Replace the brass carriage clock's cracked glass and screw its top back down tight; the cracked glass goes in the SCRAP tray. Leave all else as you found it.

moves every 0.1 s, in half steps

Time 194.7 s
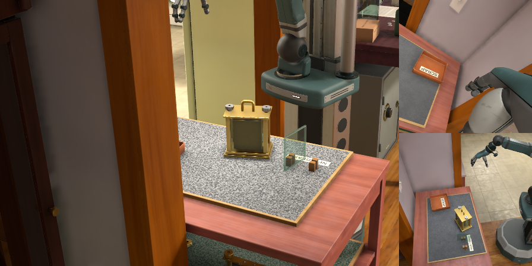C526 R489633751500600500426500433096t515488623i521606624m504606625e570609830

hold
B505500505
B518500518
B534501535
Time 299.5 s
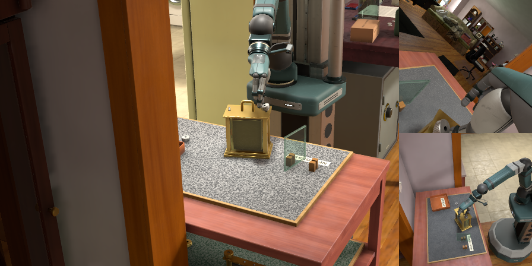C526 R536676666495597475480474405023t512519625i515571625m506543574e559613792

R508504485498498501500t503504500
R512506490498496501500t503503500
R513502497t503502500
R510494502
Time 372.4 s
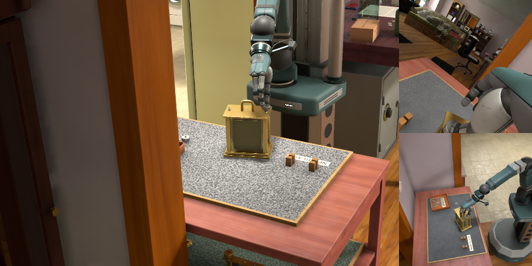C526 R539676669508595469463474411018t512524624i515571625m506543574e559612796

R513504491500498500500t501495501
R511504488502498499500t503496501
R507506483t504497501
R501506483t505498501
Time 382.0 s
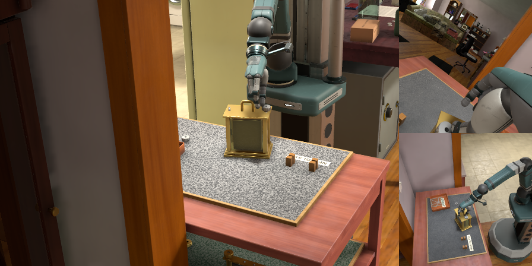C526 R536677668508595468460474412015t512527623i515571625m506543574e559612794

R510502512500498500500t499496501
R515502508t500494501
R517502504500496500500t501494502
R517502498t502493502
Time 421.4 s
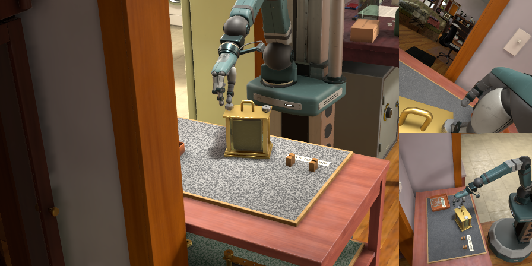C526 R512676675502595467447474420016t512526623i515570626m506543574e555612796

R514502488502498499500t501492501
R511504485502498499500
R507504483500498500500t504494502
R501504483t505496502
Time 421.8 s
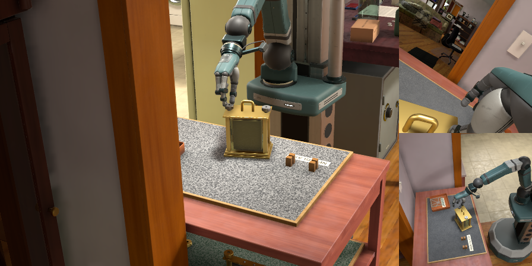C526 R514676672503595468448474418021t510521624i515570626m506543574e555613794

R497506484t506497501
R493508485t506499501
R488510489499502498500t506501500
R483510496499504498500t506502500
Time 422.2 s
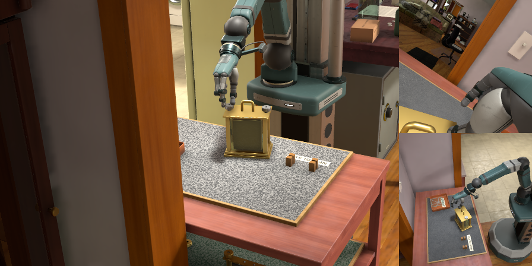C526 R512675670503595468448474419024t515518625i515570626m506543574e554613792

R483510502t504504500
R487508503t502504500
R491506505500502500500t499504500
R494506502t497504500
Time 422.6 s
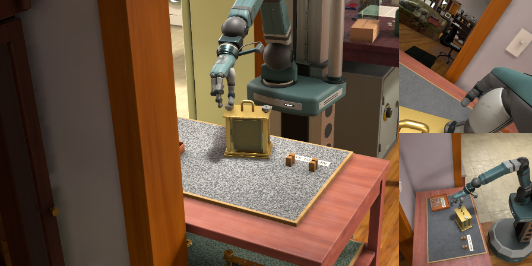C526 R510676671503595468446475419020t521522625i515570626m506543574e553613792

hold
Rt495502499
Rt494502499
Rt494502499
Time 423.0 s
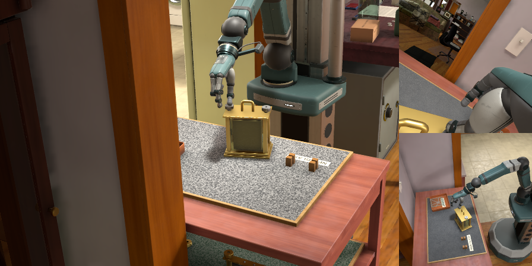C526 R510676671503595468446475420018t518523624i515570626m506543574e553613792

Rt494502499
hold
R496504498t495501500
Rt495501500
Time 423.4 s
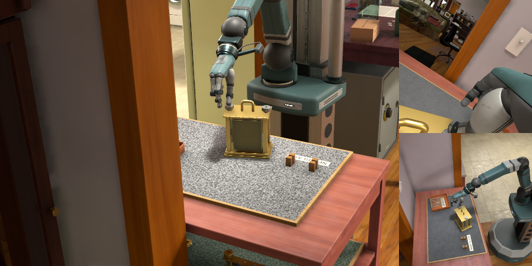C526 R510676671503595468446475420018t516524624i515570626m506543574e553613792

R493506501
R491506505498502501500
R491506511
R496506514500502500500
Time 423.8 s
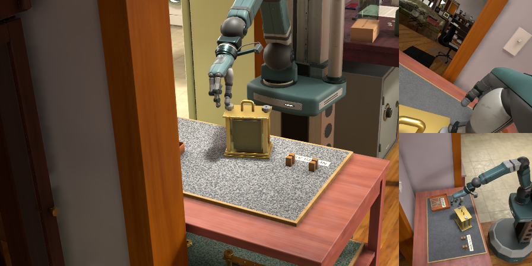C526 R509676672502595468446474420017t516525624i515570626m506543574e553613793

R502506514t495499500
R508504512500500500500
R512504508500498500500t497496501
R517502504t498495501
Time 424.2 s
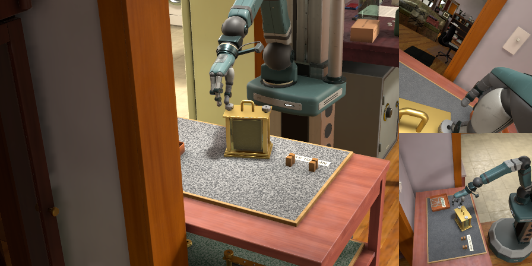C526 R510677675502595468446474420014t512528623i515570626m506543574e554612795

R517502498500498500500t500493501
R516502494500498500500t502492501
R515502490500498500500t503492501
R511504485502498499500t504493501
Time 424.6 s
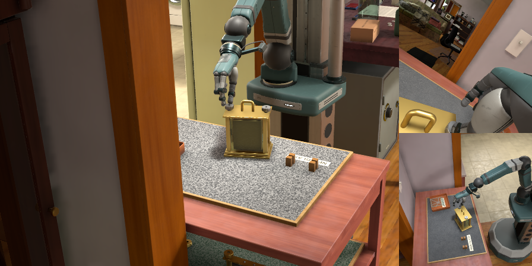C526 R513676674503595468447474419016t510525624i515570626m506543574e555612795

R507504483t505494501
R501506483500500500500t505495501
R494506484t505496501
R490506485t506498501
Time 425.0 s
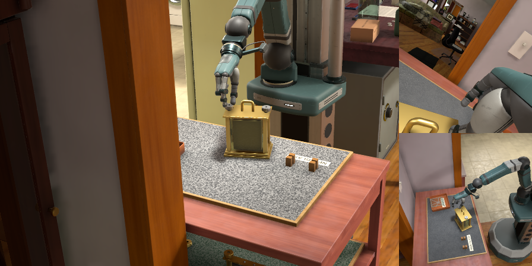C526 R513676671503595468448474418022t513519624i515570626m506543574e554613793

R488508489
R485508495499504498500t504502500
R483510499t503503500
R481510503500504500500t501504500
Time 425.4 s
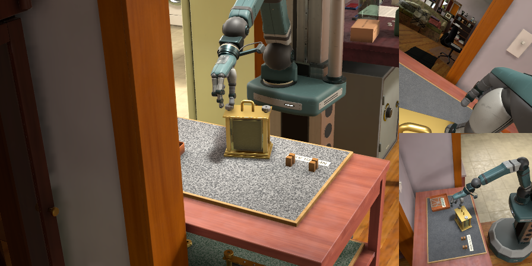C526 R511676670503595468447474419023t518519625i515570626m506543574e553614791

R485508507t499504500
R489508512t497504500
R493506514498502501500t496502500
R497506515t495500500
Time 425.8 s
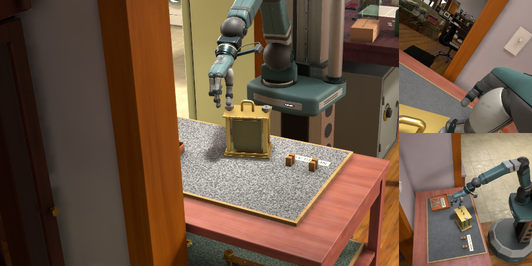C526 R509676672502595468446474420017t520525625i515570626m506543574e553613793

R502504514t494499500
R506504513t493497500
R511504509t494495500
R517502504502498499500t496494500
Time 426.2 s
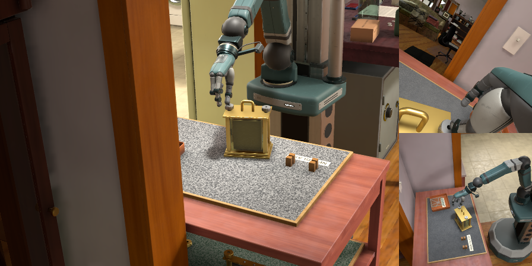C526 R510677675502595468446474420013t515529624i515570626m506543574e554612795

R517502498t497492501
R516502494500498500500t499492501
R515502490500496500500t501492501
R511502485t503492502
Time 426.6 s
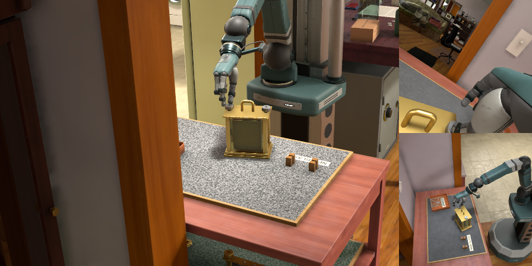C526 R513676674503595468447474419016t511526623i515570626m506543574e555612795

R507504483
R501506483t505495501
R497508484t506496501
R490508485t507498501
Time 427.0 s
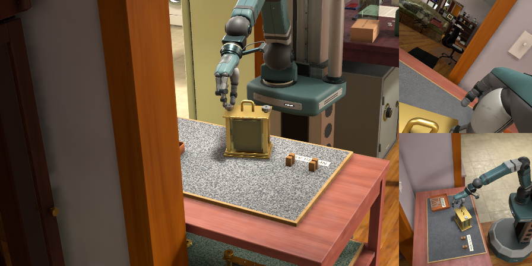C526 R514676671503595468448474418022t511520624i515570626m506543574e554613793

R487508490t507500501
R485510495499504498500t506502500
R484510500t504503500
R487510503t502505499
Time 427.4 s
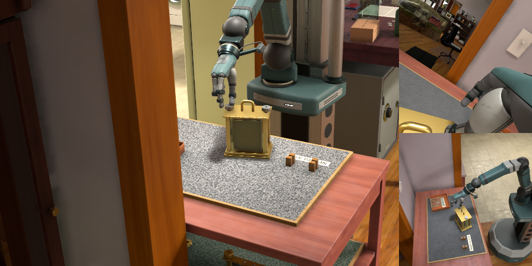C526 R511676670503595468447475419024t519518625i515570626m506543574e553614792

R490508503498502501500t500505499
Rt497506499
hold
Rt495504500
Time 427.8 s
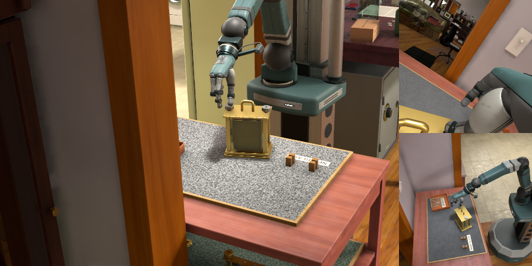C526 R510676671503595468446474420020t520522624i515570626m506543574e553613792

Rt495504500
Rt494504500
Rt495504499
Rt495504499
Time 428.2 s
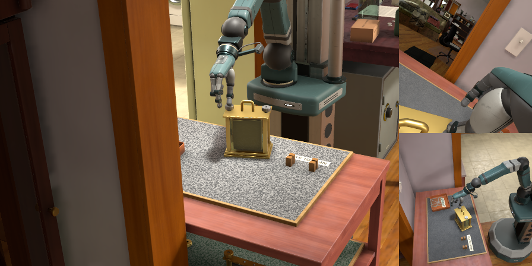C526 R510676671503595468446474420019t517523625i515570626m506543574e553613792

R496506498t495504499
R494506500t495503499
R493506504500502500500
R491506508
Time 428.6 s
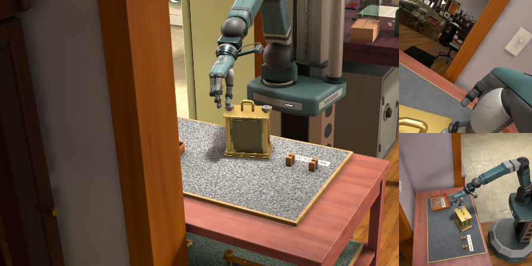C526 R509677672502595468446474420017t515525624i515570626m506543574e553613792

R495504512t496501500
R500504516t497499500
R506502513t498497501
R511502509t498495501
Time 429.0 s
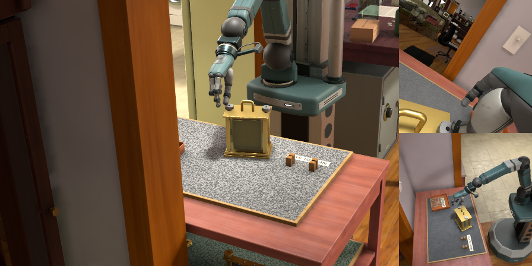C526 R509677674502595468445474420013t513529623i515570626m506543574e554613795

R515502505500498500500t499494501
R517502501t501492501
R517500496500496500500t503491502
R518500490t504489502
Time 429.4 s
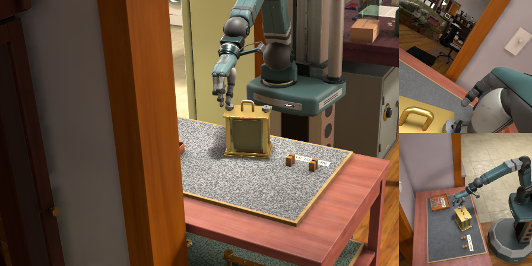C526 R512677674502595468447474419012t511530623i515570626m506543574e555612795

R514500485t504487502
R507502483502498499500t504489502
R501504483
R497506484t505494501
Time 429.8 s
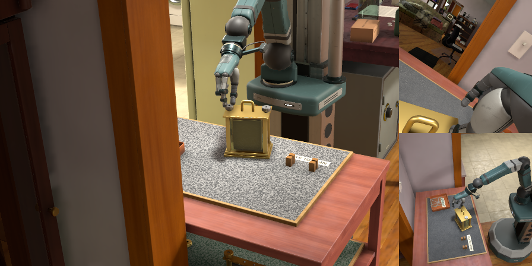C526 R514676672503595468448474418021t512521625i515570626m506543574e554613793

R491508487499502498500t506496501
R485510489t506499500
R483510493497504500500t505501500
R483510499t503502500
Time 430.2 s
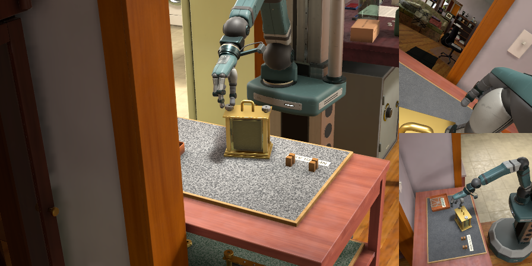C526 R511676670503595468447474419025t517517625i515570626m506543574e553614791

R483510504500504500500t501503500
R484510509t499504500
R489508512t496504500
R496506514t494503500
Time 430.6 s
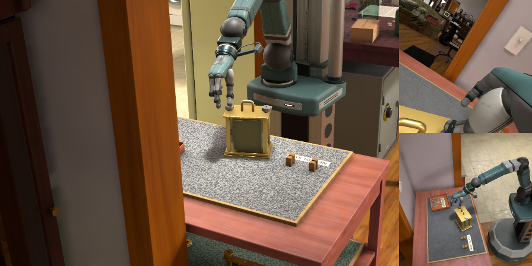C526 R509677672503595468446475420018t522523625i515570626m506543574e553613792

R498500510t493500500
R497494505t493498500
R496492501t494497500
Rt498498500
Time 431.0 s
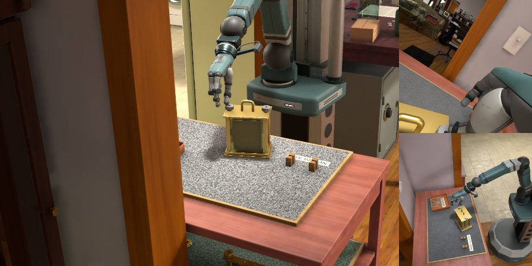C526 R509676673502595468445475420018t515524625i515570626m506543574e554613794

Rt501499500
Rt502500500
R500500500500500500500
R504500502508488512500t501501500
R510500502518474524500
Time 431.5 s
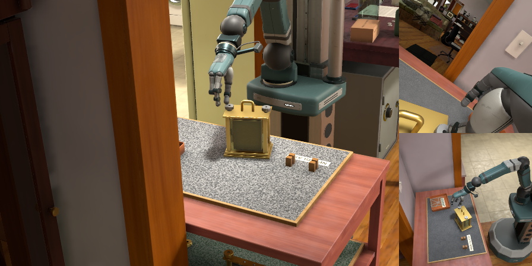C526 R509676673500595470449474418019t515523625i515570626m506543574e554613793

R517502504530458538500
R521504506535446547500
R522506507537438550500
R522506507537436550500
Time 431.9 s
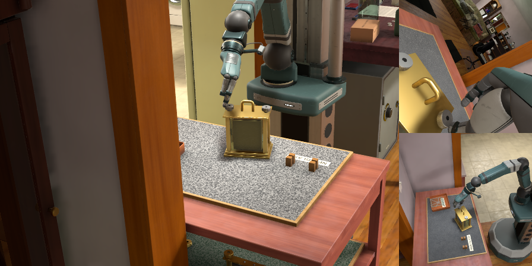C526 R512677675472596491496490401018t515524625i515570626m506543574e554614791

R522508507534438545500
R521508509528444539500
R512518508518464524500
R504526502508486509500
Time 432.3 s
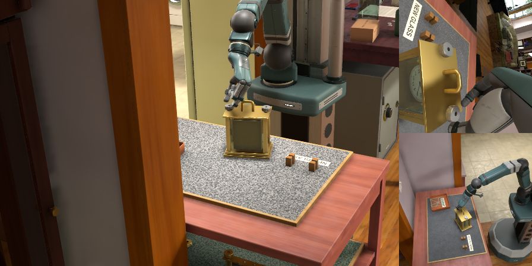C526 R514679677453588495529510405018t515524625i515570626m506543574e555614789

R502522499
hold
hold
R500500500
Rt500504500i500495500
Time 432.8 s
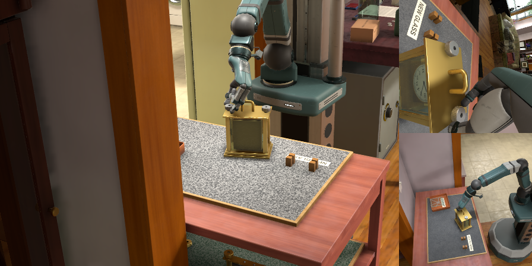C526 R515681677453588495530510405018t515524625i515570626m506543574e554615789

Rt500505500i500494500
Rt500505500i500493500
R498500501500504497500t500500499i500493500
R500500500500506494500t500499500i501493500
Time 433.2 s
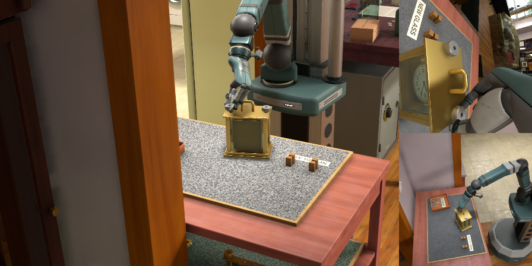C526 R515681677453588495529510405011t515527625i515563626m506543574e554615789

R497498497504520483500t500502499i500497499
R495498497506538471500t501509498i501493497m500500499
R489498496505560456500t501514497i502489496m500500497
R487496498500580448500t501515497i502487496
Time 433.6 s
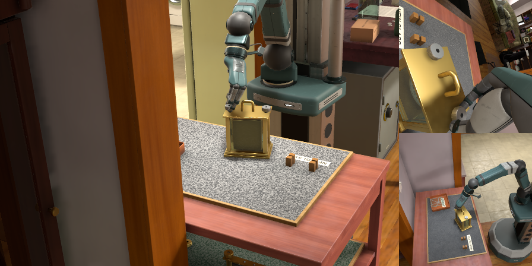C526 R514681677468595506511510401010t515527624i515561625m506544574e552617784

R487498500491592444500m500500497
R488500505483596446500m500500497
R491500508474596448500t502514496m500500497
R491502511465594451500
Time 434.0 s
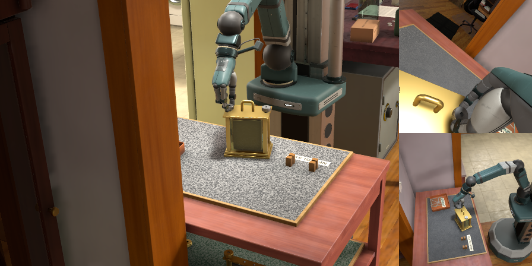C526 R514681677513599503450509414009t514529624i515562626m507544569e551617785

R495504512451590452500m500500497
R497506515438582456500
R497508515436566463500t504513497m500500497
R500508513441546472500
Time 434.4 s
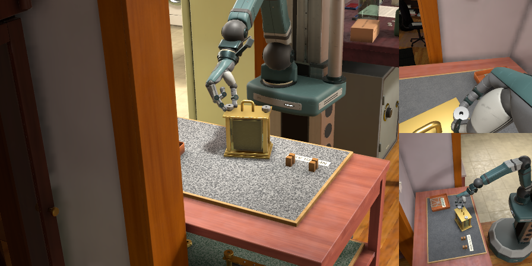C526 R513682678532578446409510460009t513529624i515562626m507544566e555612797

R502504509462526483500t505513497m500500497
R501502504
hold
hold
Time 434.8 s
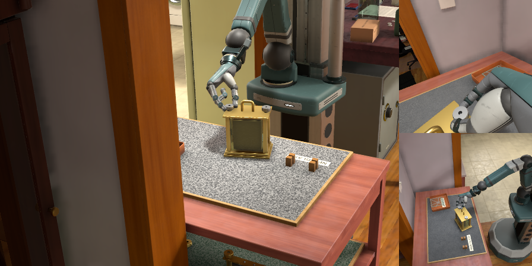C526 R513682678531565430406511469009t514529624i515562626m507544563e556611800

R502498499505496503500t502507498i501491497m500501500
R500496497517490507500t500501500i500499500m500500501
R501494492538474517500t500498500i500502500m500500501
R501492489556456528500t500496500i500504500
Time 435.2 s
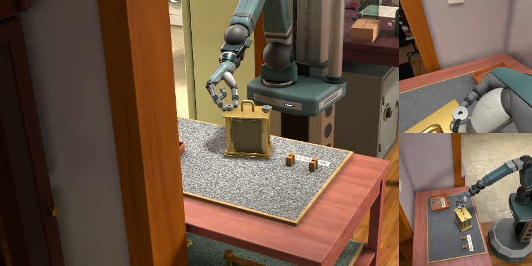C526 R513682678532576443408510461011t514528625i515564626m507544564e555612798

R503492485561436537500t500495500i500507500m500500501
R504494486559420544500i500505500m500500502
R508496488549408548500t501500500m500499507
R511498491536408548500i500500499m500499507
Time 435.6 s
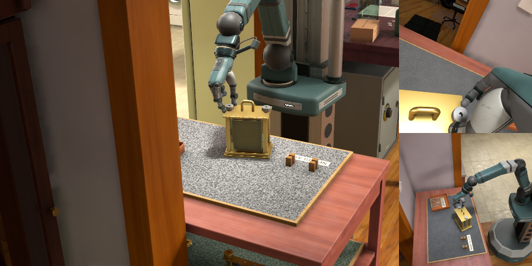C526 R513681677520598496439510421018t514524624i515570626m507544567e551616786

R510498494523422539500m499500506
R509500498512444529500i500499500m499500502
R504500499506470516500m500500502
Rm500500502
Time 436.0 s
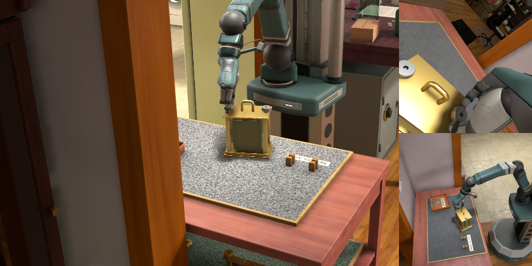C526 R514681677496599512475510404016t515525624i515569626m506543572e551618782

hold
hold
R501500502t500505500i500494500
hold
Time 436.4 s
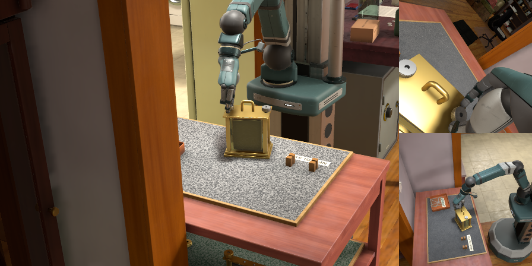C526 R514681677496599512476511404014t515526624i515568626m506543574e551618782

R500500500499504498500t500505500i500494500
R497500500499510496500t500499500i500493500
R496502501495526485500t500504499i500495499
R494502502490546477500t501511497i502491496m500500498
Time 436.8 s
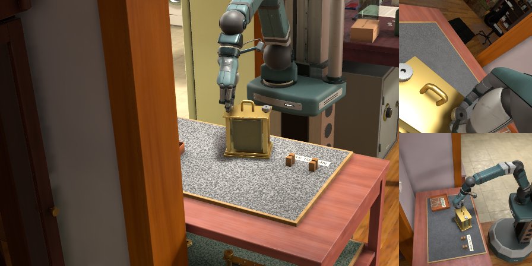C526 R514681677502599510467510406010t515527625i515562626m506543574e550618782

R492500507480568464500t502517495i503486494m500500497
R492502509471582457500t502517495i502486495m500500497
R495502512458586454500t503516495m500500497
R495504515448582458500m500500497
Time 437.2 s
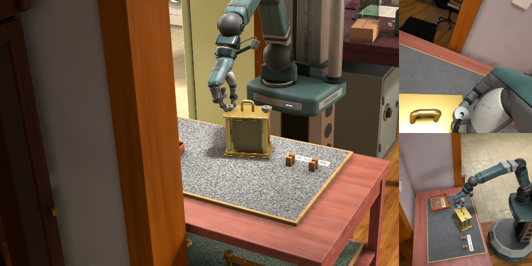C526 R514681677529594480424509436008t513530624i515562625m506543571e552615789

R497506515443568462500t504515496i502485495m500500497
R499506514444552469500m500500497
R499504508463528482500
Rm500500497
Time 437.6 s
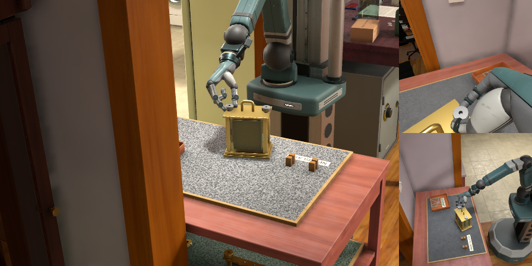C526 R513682678532571437407510465008t514530624i515563625m506544567e556611799

hold
R501500502500500500500m500500497
hold
hold
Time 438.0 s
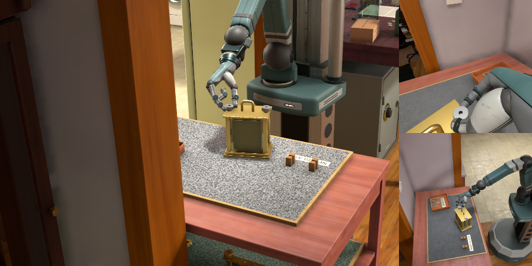C526 R513682678531570436407510465008t514530624i515563625m506544564e556611799

R500498500507496502500t503511497i502488496m500501499
R500496497515490505500t501504499i501496499m500501500
R499494493533474517500t500499500i500501500m500500501
R501494489548456525500t500497500i500503500
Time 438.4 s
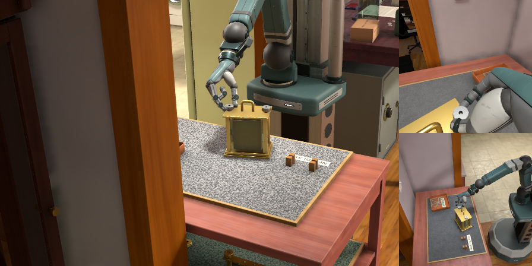C526 R513681678532580449410510458010t515529624i515564625m507544563e555612797

R504494486554438535500t500496500i500504500
R504494486552422542500
R506496489542414546500t500499500i500503500m500499502
R509498492532412544500m500499506
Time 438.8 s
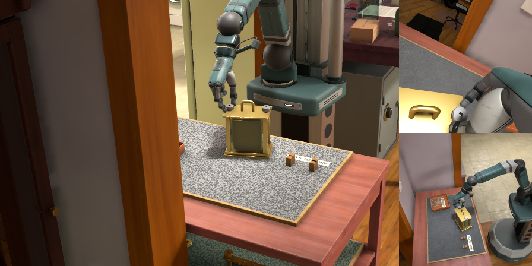C526 R513681677523597492435510425015t515525624i515568625m507544564e551616785

R510500494521426537500
R507500496511446528500m500500505
R504500499506470516500m500501504
Rm500500502
